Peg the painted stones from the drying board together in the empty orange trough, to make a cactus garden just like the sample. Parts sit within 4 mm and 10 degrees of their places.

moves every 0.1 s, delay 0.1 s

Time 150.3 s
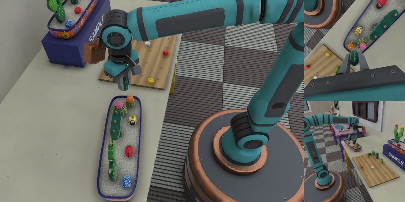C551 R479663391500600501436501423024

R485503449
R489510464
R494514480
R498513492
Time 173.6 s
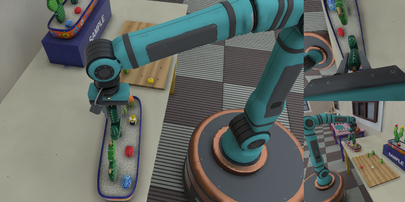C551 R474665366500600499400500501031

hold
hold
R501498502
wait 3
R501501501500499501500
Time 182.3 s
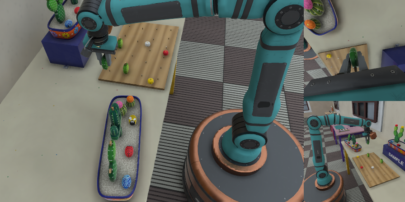C551 R459668429501599513401499516020

R509476441508498498500
R510476441508497498500
R510477441508497498500
R510476441508497499500
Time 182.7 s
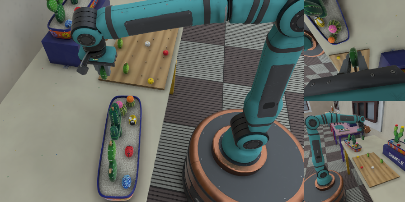C551 R463659405503597525401500512020

R509476441508498499500
R509476441509498499500
R509476441509497499500
R510477441509497499500
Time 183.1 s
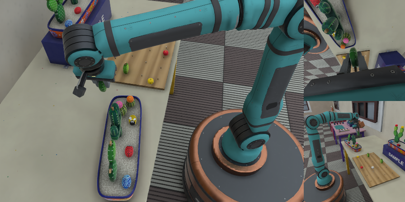C551 R466650383503593536400499509020

R510478441508497499500
R509480440508498499500
R509481440508498499500
R510484439508498499500
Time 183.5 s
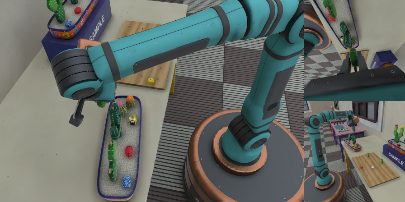C551 R469643360502588547400499506020

R510486439508498499500
R510490438507498500500
R509496438507498500500
R509506440506498499500
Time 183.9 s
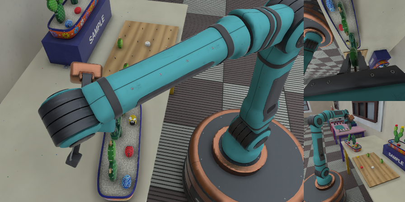C551 R472639337501583555400499503020

R509516444505498499500
R507531456504499499500
R505542469504499500500
R503552484
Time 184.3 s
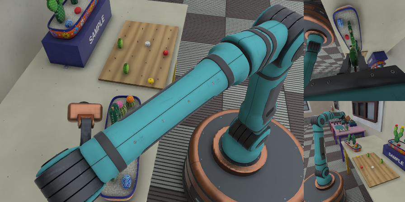C551 R474649320500579561400500501020

R502552495
R502543501
R501530503
R501517504
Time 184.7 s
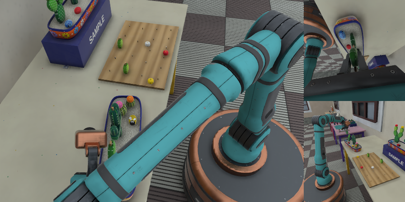C551 R475666319500579562400500501020

R501508504
R501502503
hold
hold
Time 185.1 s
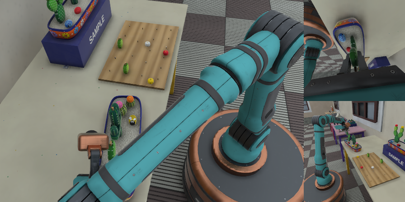C551 R475668319500579561400500501020

hold
hold
hold
R501498502
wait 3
R502500502
R502502504
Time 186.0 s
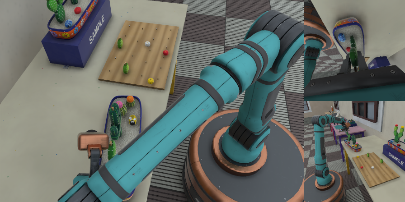C551 R475668320500579561400500501020

R501504505
R501506506499500500500
R501506506
R501506507
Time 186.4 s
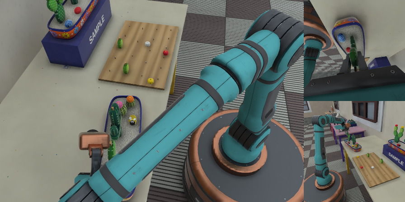C551 R475671321501579561400500501020

R501504505
R501502504
R501499501
hold
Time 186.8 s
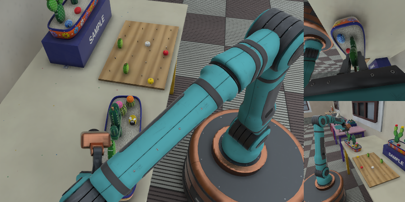C551 R475672323500579561400500501020

hold
R501498501500500500514
hold
hold
hold
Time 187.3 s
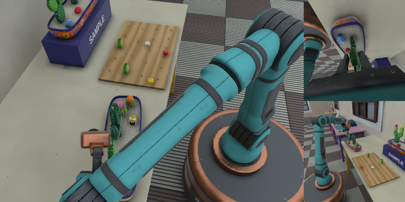C551 R475672323501579561400500501034

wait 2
R501489500
R501478501
R501462501
R501453504
R501451512498501500500
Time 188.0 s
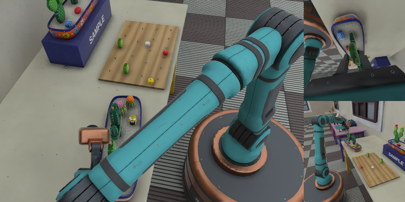C551 R475664323500579561400500501034

R501455524497501501500
R501466541495502501500
R501477553495502500500
R501488561494502500500
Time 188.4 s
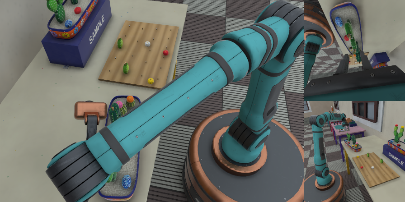C551 R475649333501582557400499503034

R501495562493501500500
R501501562492502501500
R501504562492502501500
R501507562492502501500
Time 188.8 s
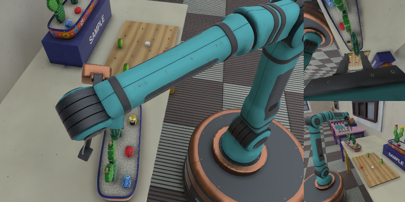C551 R475648355502587549400500505034

R501509562492502501500
R501509562491503501500
R501509562491503501500
R501509562491503501500
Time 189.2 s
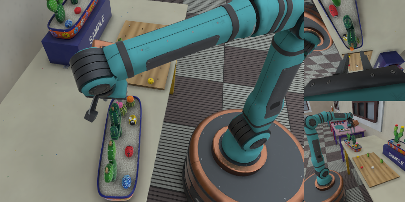C551 R475651378503592539400500508034

R501509562491502501500
R500510561491502501500
R500510561491503502500
R500510561491503502500
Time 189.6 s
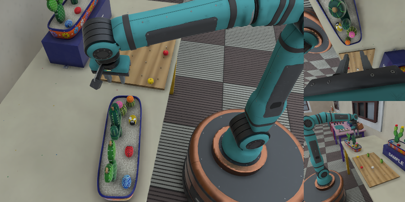C551 R475655400503596527401500511034

R501511561491503502500
R500513561492502501500
R500516560492502501500
R500519559493502501500
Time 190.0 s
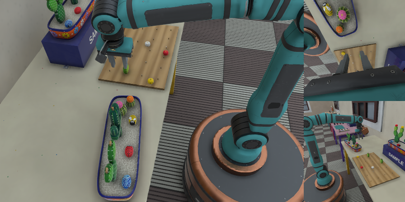C551 R475660423502599515401500515034

R500522558493502502500
R500527555494502502500
R500532552494502501500
R499538542495502501500
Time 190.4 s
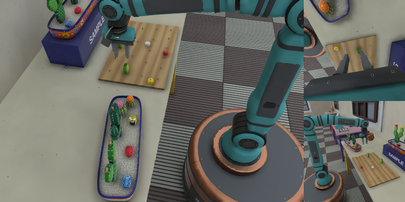C551 R475669444501600506402500517034

R500540532496501501500
R501536518498501501500
R501527509499501500500
R501516502
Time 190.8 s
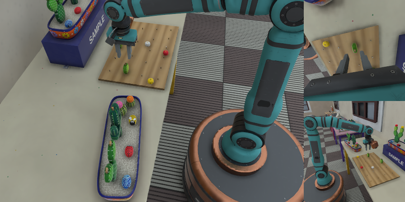C551 R475683455500600500402500519034

R500509500500500500500
hold
hold
hold
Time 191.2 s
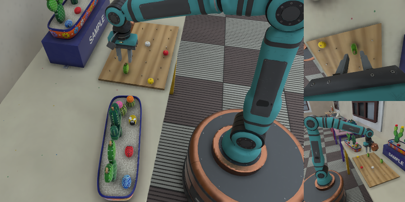C551 R475687455500600500402500519034

hold
R501499499
R501499498
R501499497
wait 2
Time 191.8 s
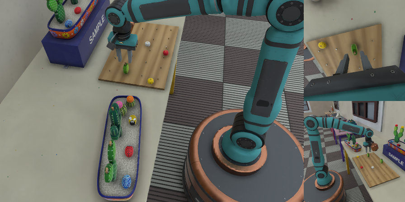C551 R475687455500600500402500519034

hold
R500511500
R500523500
R500531500499500500500
R501529500
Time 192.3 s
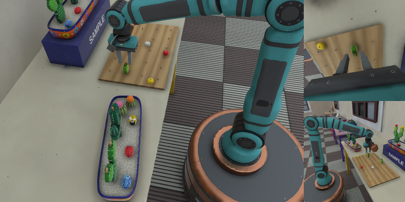C551 R474692455500600500402500519034

R501522500
R501514499
hold
R501501499
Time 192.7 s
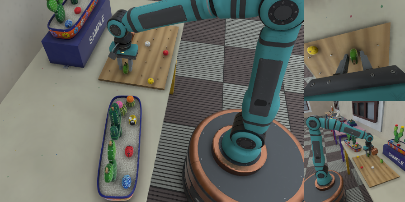C551 R474700455500600499402500519034

hold
hold
R501499500500500500466
hold
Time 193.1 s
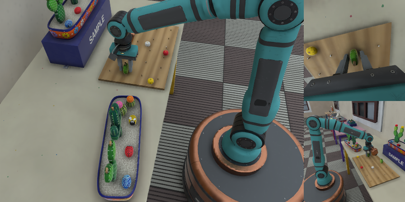C551 R474700455500600499402500519022

hold
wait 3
R501489499
R501478499
R500462496
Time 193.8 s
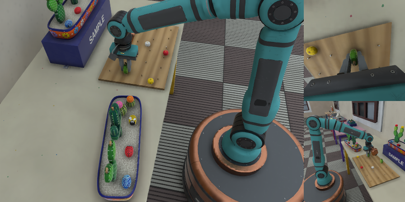C551 R475699455500600499402500519020

R500452491500499500500
R500446482
R501445473500498500500
R501450463
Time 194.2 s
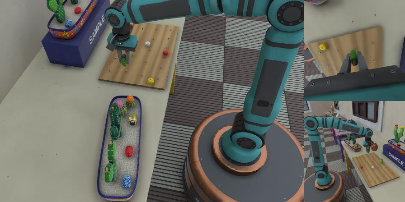C551 R474682451500600500402500518020

R501454455500498500500
R501460450500498500500
R502465446
R501470444499498500500
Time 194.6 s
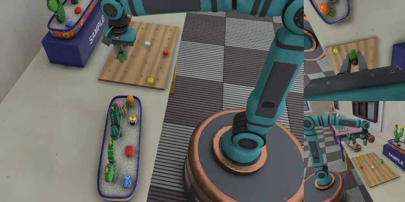C551 R474666434500600500401500516020

R501473442499498500500
R501476441499497500500
R501478439499497500500
R501481438499497500500
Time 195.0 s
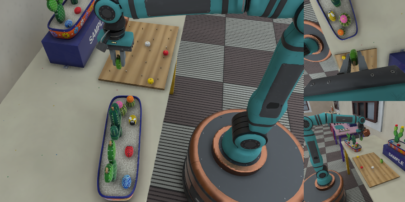C551 R475656413500600500401500513020

R501483438499497500500
R502485438
R501486438499498500500
R501487438499497500500
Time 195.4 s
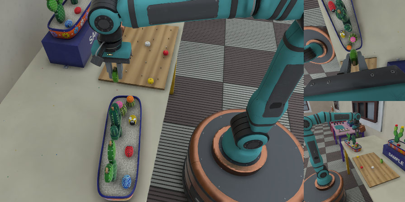C551 R475651394500600500401500510020

R501487437499497500500
R501487437499497500500
R501487437
R501488437499498500500
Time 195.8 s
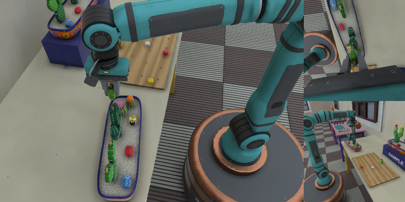C551 R475646371500600500400500507020

R502490437499498500500
R501492437499497500500
R501496437
R501501437499498500500
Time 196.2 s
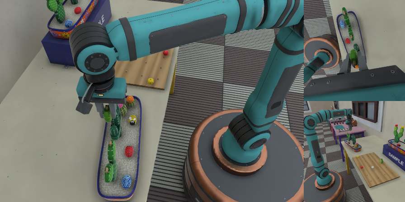C551 R475642345500600500400500504020

R501508439
R501518448499499500500
R501526459499499500500
R501528475
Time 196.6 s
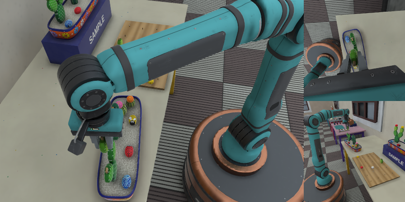C551 R475646324500600500400500502020

R501524488
R501516497
R500508500
hold
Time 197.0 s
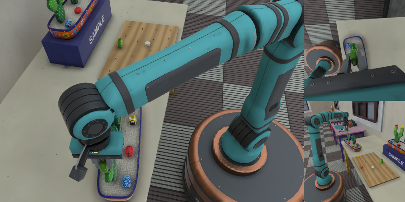C551 R475654319500600499400500502020

R501500501
hold
hold
hold
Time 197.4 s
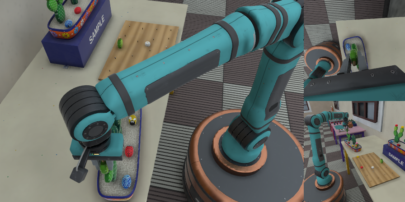C551 R475655319500600499400500502020

hold
hold
R501498502
R501498503
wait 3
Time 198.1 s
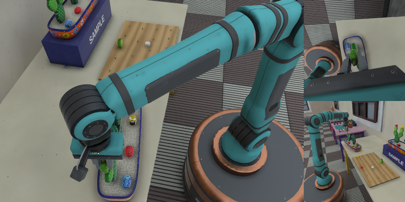C551 R475655319500600499400500502020

R501500500500499500500
R501503500
R501506500500499499500
R501507500
R501508501500500500500
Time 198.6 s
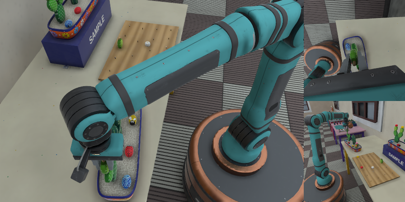C551 R475657319501600499400501501020

R501508501
R501506501
R501503501
hold
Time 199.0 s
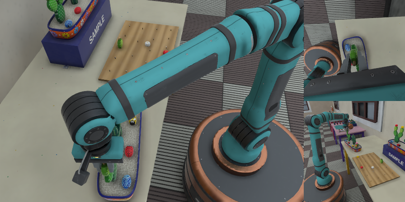C551 R475660319500600499400500501020

R501498501
hold
hold
R502498501500500501515
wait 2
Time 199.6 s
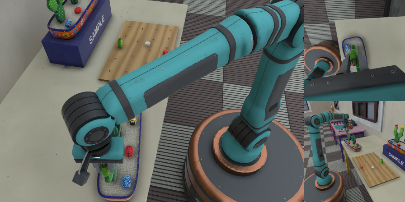C551 R475660319500600500400500501033

R501499500
hold
hold
hold
R501489501
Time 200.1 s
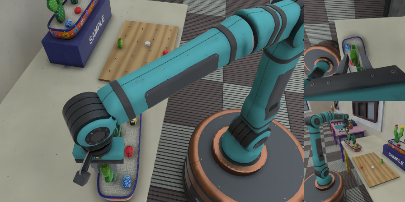C551 R475660319500600500400500501035

R501478501
R501466503
R501462506
R500467520
